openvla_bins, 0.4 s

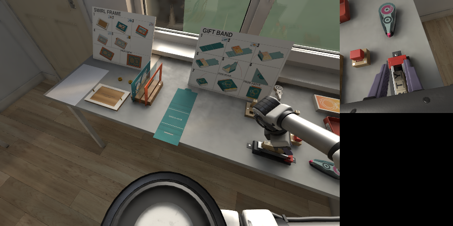R 447 132 587, 63 65 43, -37 73 -57, 28. Base. Camera 615, 0 -61 -79

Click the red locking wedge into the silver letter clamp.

150 95 119 128 129 127 101 128 128 128
